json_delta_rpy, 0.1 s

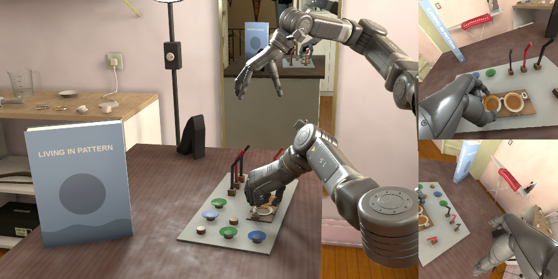R 439 -396 244, 0 0 -100, 100 0 0, 96, tips 15 -12 123, 21 106 124, 4 106 125, -13 107 122, -28 104 102. L 489 -124 40, -4 -34 -94, -99 17 -2, 24, tips 15 -19 124, 15 -72 125, 7 -43 72, -10 -41 65, -21 -39 58. Camera 701 842 541, -8 -94 -32, -99 10 -3

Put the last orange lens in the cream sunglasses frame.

{"left": {"position": {"x": 0.1, "y": 0.2, "z": -2.1}, "grip": 0.09, "thumb": {"thumb_x": 0.0, "thumb_y": -1.1, "thumb_z": 0.1}, "middle": {"middle_x": 0.0, "middle_y": 0.4, "middle_z": -1.1}, "ring": {"ring_x": 0.0, "ring_y": 0.0, "ring_z": -1.1}}}
